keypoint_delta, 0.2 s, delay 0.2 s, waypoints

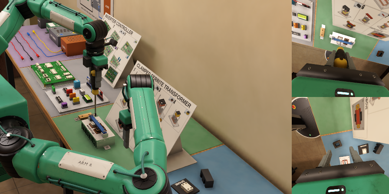R 9 741 1020, -1 100 1, 86 1 50, 60. L -157 679 1309, 0 100 -1, 59 0 -81, 31. Camera 922, 3 49 87, 100 -6 0

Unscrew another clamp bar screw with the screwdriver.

R500500500 L512500480465500522533499478
